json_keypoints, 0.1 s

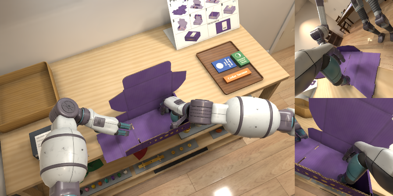R 732 29 825, 3 18 -98, 100 2 3, 61, tips 21 17 153, 30 98 155, 6 100 154. L 756 255 865, 21 -34 -92, 61 78 -15, 60, tips 21 -18 153, 30 -98 155, 6 -98 155. Base. Camera 272 272 1808, 51 -17 -84, -39 -92 -5
{"right": {"points": [728.1, 6.6, 942.8, 691.1, 27.7, 823.5, 772.1, 29.4, 826.3], "thumb": [21.3, 17.2, 153.2], "index": [29.8, 97.7, 154.6], "middle": [6.2, 99.6, 154.4]}, "left": {"points": [730.7, 295.3, 974.6, 780.4, 285.9, 858.7, 731.7, 223.5, 870.5], "thumb": [21.4, -17.9, 153.3], "index": [29.7, -98.3, 154.5], "middle": [5.7, -98.3, 154.8]}, "base": [0.0, 0.0, 0.000]}

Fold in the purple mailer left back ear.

{"right": {"points": [728.6, 4.4, 929.5, 689.5, 26.2, 811.6, 767.1, 27.2, 811.6], "thumb": [21.2, 17.4, 153.2], "index": [29.8, 97.9, 154.6], "middle": [4.5, 93.9, 156.0]}, "left": {"points": [733.8, 295.0, 973.6, 783.5, 285.6, 857.7, 734.9, 223.3, 869.5], "thumb": [21.7, -18.2, 153.5], "index": [30.2, -97.9, 155.0], "middle": [5.7, -98.2, 154.8]}, "base": [0.1, 0.0, 0.000]}
